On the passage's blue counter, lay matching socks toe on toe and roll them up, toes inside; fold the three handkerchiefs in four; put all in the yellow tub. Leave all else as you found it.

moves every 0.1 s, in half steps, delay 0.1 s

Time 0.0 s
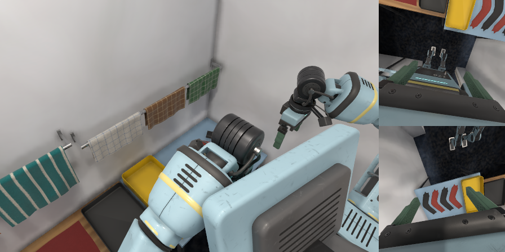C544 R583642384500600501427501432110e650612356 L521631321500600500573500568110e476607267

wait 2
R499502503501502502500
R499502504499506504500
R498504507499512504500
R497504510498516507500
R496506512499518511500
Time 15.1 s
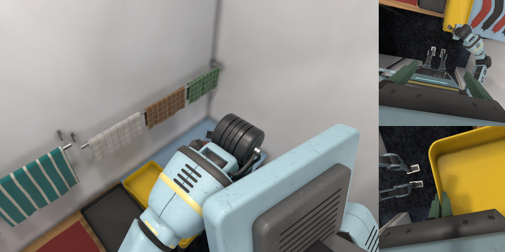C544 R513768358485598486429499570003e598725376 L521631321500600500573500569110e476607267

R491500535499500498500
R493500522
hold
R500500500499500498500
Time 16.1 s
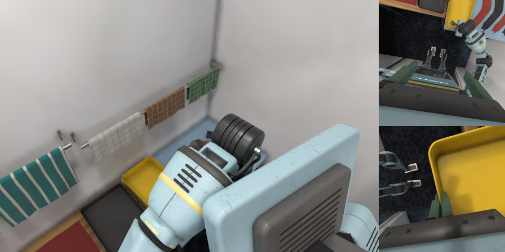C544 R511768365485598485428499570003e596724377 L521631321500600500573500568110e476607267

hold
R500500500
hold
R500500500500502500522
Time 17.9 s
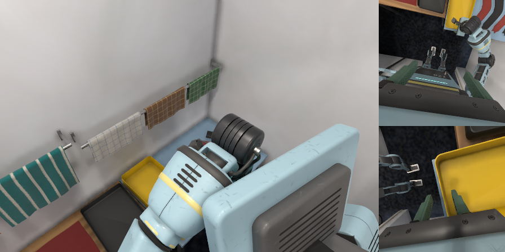C544 R511754365485598485428500570045e593719380 L521631321500600500573500568110e476607267

R495488485500488500500
R490490476500486500500e484492501
R485490469500486500500
R482492460500486500500
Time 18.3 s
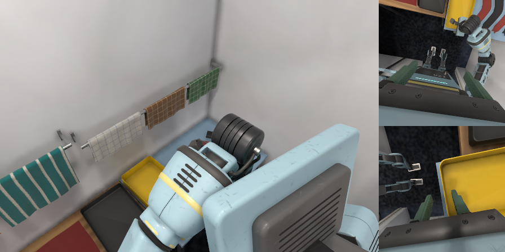C544 R509751362486598484424500565045e590718380 L521631321500600500573500569110e476607267

R480494452500484500500
R475494445500484500500
R472494438500486500503
R471496432500486500500
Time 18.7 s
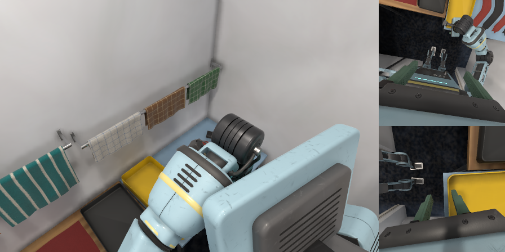C544 R505749352488598483417500556045e583718378 L521631321500600500573500569110e476607267

R469498428500486500500
R466498425500486500500
R467498427500486500500e448498471
R478498455
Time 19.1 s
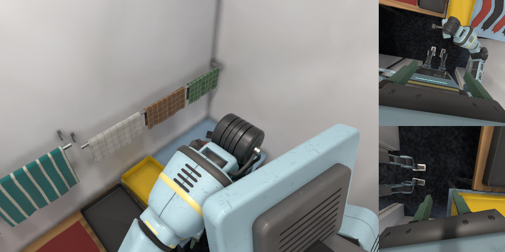C544 R498748337490598482412500547048e572719371 L521631321500600500573500568110e476607267

R492498484
hold
hold
hold
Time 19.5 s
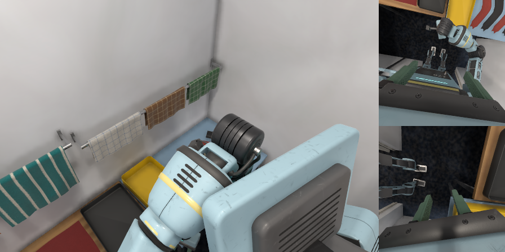C544 R495748331491598482410500544048e568719369 L521631321500600500573500568110e476607267

L500500500
L503502503501496496500
L507506508501492491500
L511508513504488486500
L516510516504484482500
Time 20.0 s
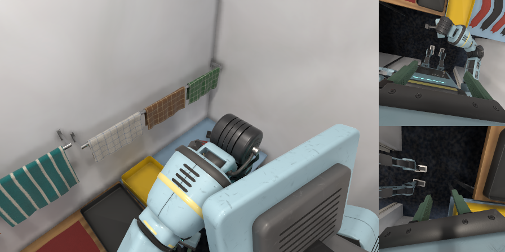C544 R495748331491598482410500544048e568719369 L521631322503600501571497571110e475608268

L519510519505478477500
L523510524504474473500e484510497
L526508527502470470500e482512498
L529506530500464464500e478516499
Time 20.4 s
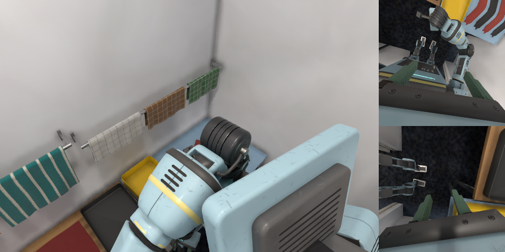C544 R495748331491598482410500544048e568719369 L525633326519598506558484580110e472610268

L529504535499460458500e474518498
L528500539497458454500
L529494541494454451500
L526490544488450447500
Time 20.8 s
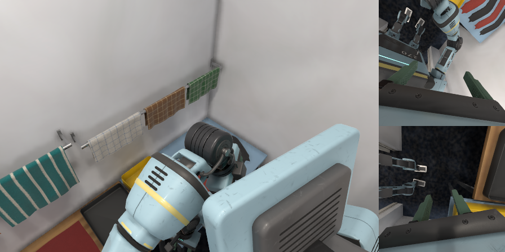C544 R495748331491598482410500544048e568719369 L532634334544589514526472593110e467614267

L520484548485448442500
L514478552481446439500
L504472556478444434500e468530492
L494470557472444431500e469528489
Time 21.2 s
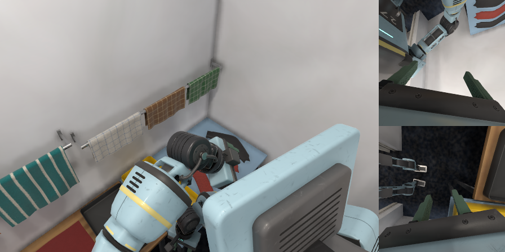C544 R495748331491598482410500544048e568719369 L536631344569567528479482596110e460620267

L483470561469446428500e469532489
L469468563468448424500
L455472566465448423500
L442472564465450421500
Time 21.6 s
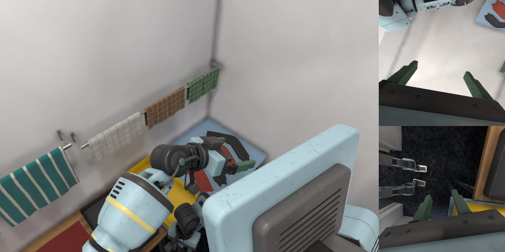C544 R496748331491598481410500544048e568719369 L532625357581534547444525579110e454627265

L430482562465452421500
R500502500 L419492559464454419500
L409500554467456420500
L401508550469458422500
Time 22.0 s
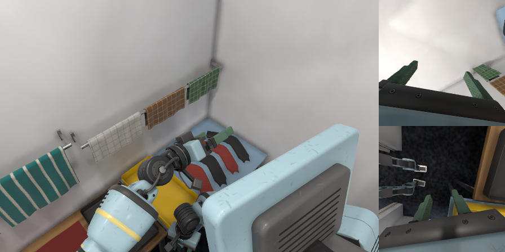C544 R495748331491598482410500544048e568719369 L518621370571504570451575545110e448634263

L397516544472460423500
L395526538473462427500
L398534528476464430500e483530489
L400538521482466434500e485526486
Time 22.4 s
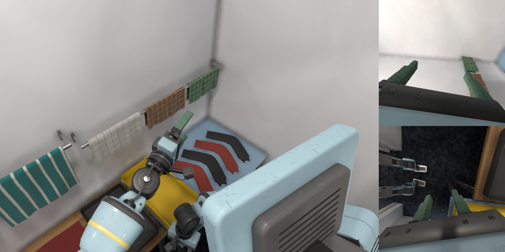C544 R495748331491598482410500544048e568719369 L496624380544488589494598517110e443642260

L405540513486468439500
L410548509485470444500
L421542504490472451500e490522491
L430542500492476456500e492516490
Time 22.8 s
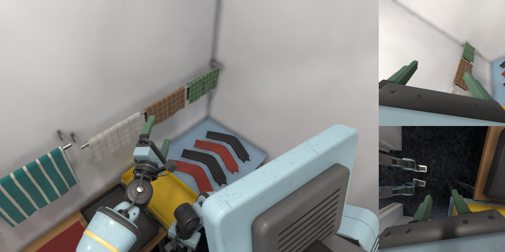C544 R495748331491598482410500544048e568719369 L475633383515485598536593508110e440648258

L440538497493480462500e493514492
L450536496494482470500e494514494
L463528496496484476500e496508495
L473516496499488484500
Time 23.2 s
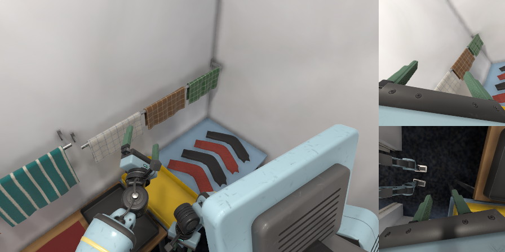C544 R495749331491598481410500544048e568719369 L462642382496489599560579511110e438652256

L484514497497494491500
L491508499
hold
L501500502500500500500
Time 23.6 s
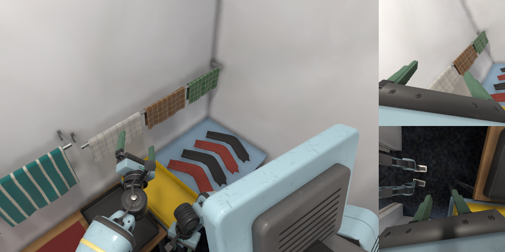C544 R495748331491598482410500544048e568719369 L458644382490491599566574514110e438652255

hold
L502500499
hold
hold
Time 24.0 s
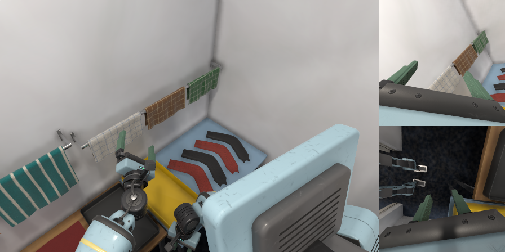C544 R495748331491598482410500544048e568719369 L458644382490491599566574514110e438652255

L496504501501498497500
L489510499499494492500
L482522498497490484500e497520503
L475530496497486478500e495534504
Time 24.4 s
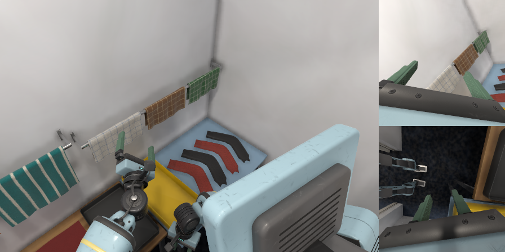C544 R495748331491598482410500544048e568719369 L457645382487491599567572515110e438653255

L466546494494482470500e495546504
L458560489490478465500e495554504
L456578481487474460500e496560501
L453598474481470458500e497568499
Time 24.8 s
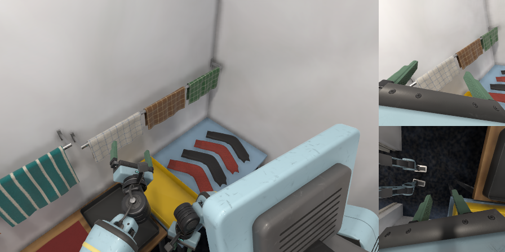C544 R495748331491598482410500544048e568719369 L450654380474500597579558521110e437662256

L456606464478470455500e501572496
L461628454471468451500e502580493
L468636443467468452500e505580490
L481638432463470453500e508580487
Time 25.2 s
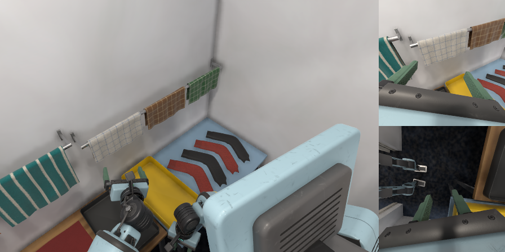C544 R495748331491598481410500544048e568719369 L441678373458527586588533533110e436678255

L492638420461474452500e513580481
L504634412457476455500e516576478
L512624409456480458500e518568477
L520612409459484461500e518564477
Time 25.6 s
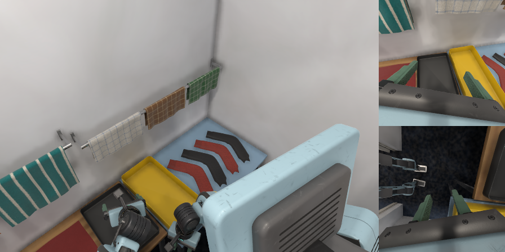C544 R495748331491598482410500544048e568719369 L439708356458564564589513544110e439695251

L525596411461488465500e517558475
L527578417464492470500e518550477
L526560428470494474500e516540480
L522548440476496479500e513532483
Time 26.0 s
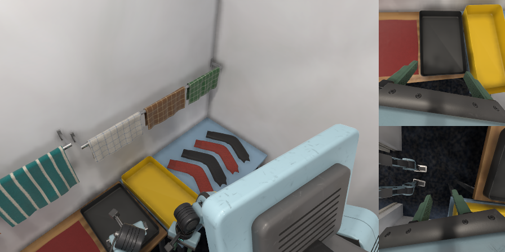C544 R495748331491598482410500544048e568719369 L444729337474588539587503550110e443707245

L516532454482496485500e511522488
L509518471489498491500e508512493
L504508488
L501504497497500499500
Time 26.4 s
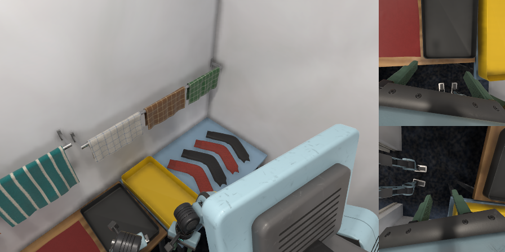C544 R495748331491598482410500544048e568719369 L448736327485595526586500552110e445713242

hold
hold
hold
L500500500 B501500497
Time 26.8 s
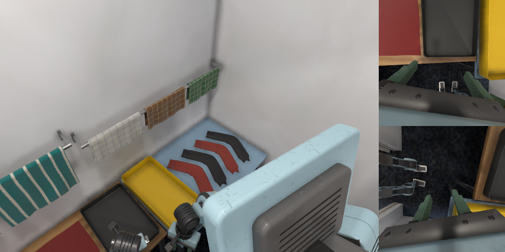C544 R495748331491598482410500544048e568719369 L448737326485596525586500552110e445713242

B502499489
B504498478
B507497467
B509497457
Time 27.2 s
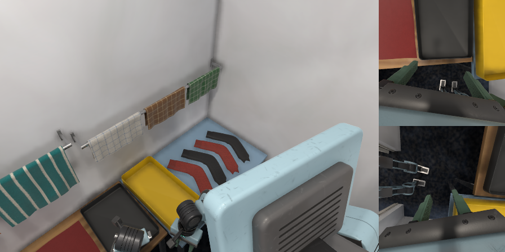C544 R498748335490598482412500548048e571719370 L450737333486596526588500548110e444713247

B511496447
B512495439
B514494432
B515493427
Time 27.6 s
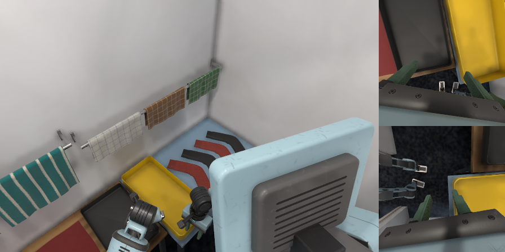C544 R509748351487598484421500561048e585719373 L461737356491596528594500533110e442713270

B515493423
B515493421
B516493420
B516493421
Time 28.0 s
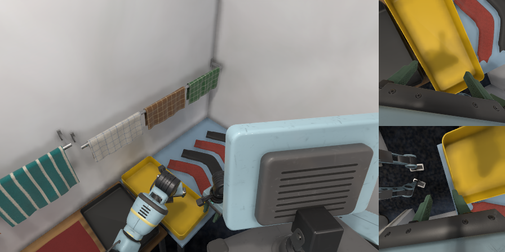C544 R529748369484598487437500578048e608719373 L484737385497596529599500510110e445713306

B515493423
B514493427
B513494433
B512495440
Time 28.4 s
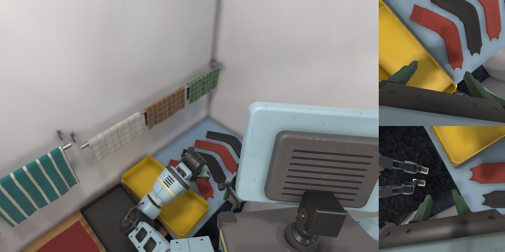C544 R552748382481598491456500590048e630719368 L511737408504596529599500488110e456713340

B511496448
B509497457
B506498468
B504498479
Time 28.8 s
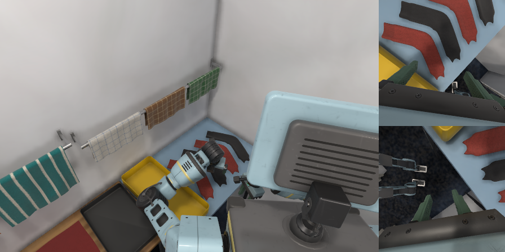C544 R566748387480598494469500595048e644719362 L530737418507596528597500475110e468713362

B502499490
B504501497
B508503500
B509503500
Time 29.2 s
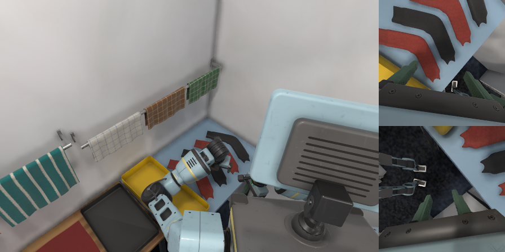C544 R571748389480598495473500596048e647719360 L536737421509596528596500471110e471713367

hold
B502501500
hold
B502500500
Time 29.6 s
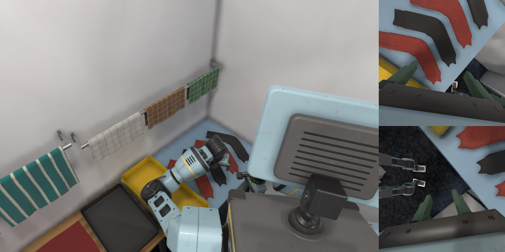C544 R570748392480598494473500596048e646719363 L535737424509596528596500471110e470713370

B503501500
B504502500
B505502500
B506502500
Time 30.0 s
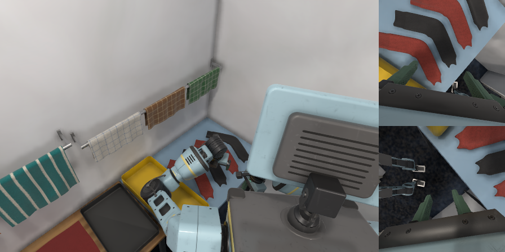C544 R569748393480598494473500596048e646719364 L534737425509596528596500471110e470713371

B507502500
B507502500
B508502500
B508503500
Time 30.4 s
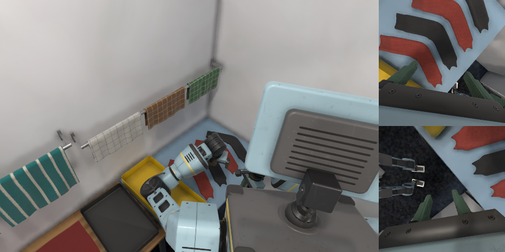C544 R569748396480598494473500596048e646719367 L534737428509596528596500471110e469713374

B509503500
B509503500
B510504500
B510504500
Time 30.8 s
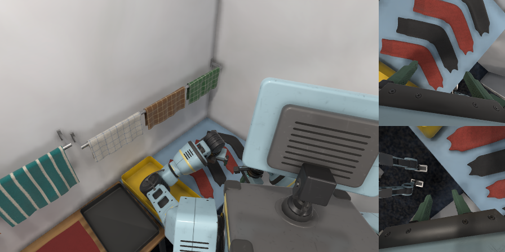C544 R568748399480598494473500596048e645719370 L533737432509596528596500471110e468713377

B510504500
B510503500
B510503500
B510503500
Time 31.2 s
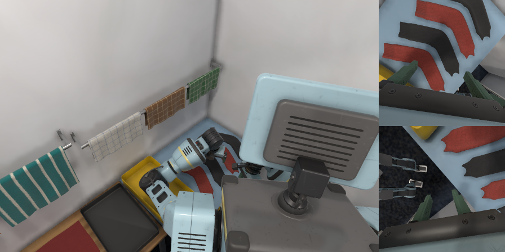C544 R567748404480598494473500596048e643719375 L532737437509596528596500471110e467713382

B510504500
B510504500
B510504500
B510503500
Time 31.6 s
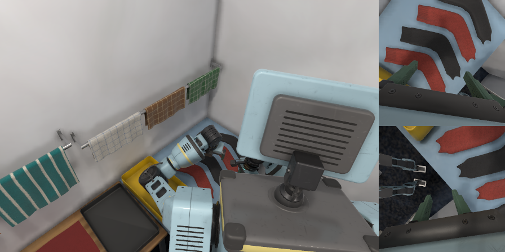C544 R565748409480598494473500596048e642719379 L530737441509596528596500471110e466713386

B509503500
B509503500
B508503500
B507502500
